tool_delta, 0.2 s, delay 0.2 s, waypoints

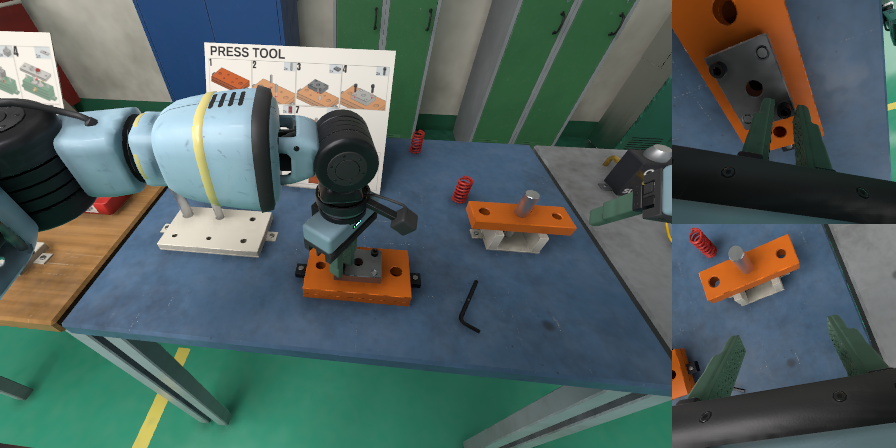R 368 255 251, 13 84 53, 97 0 -25, 80. L 10 390 292, 1 100 0, -63 1 -78, 20. Base. Head 7 46. Camera 456, 0 72 70, 100 0 0

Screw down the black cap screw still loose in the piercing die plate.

R500500500 L500500500500500456480 B500499499 E499500
